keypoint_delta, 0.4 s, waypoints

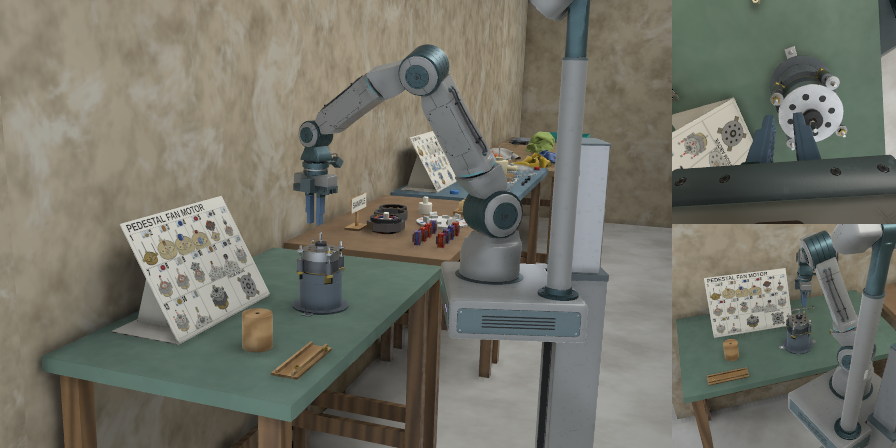R -50 406 1978, -1 100 0, 82 1 -58, 19. Base. Camera 1450, 0 21 98, 100 -1 0

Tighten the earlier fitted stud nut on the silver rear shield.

R514481464494500481507500518 B500500500
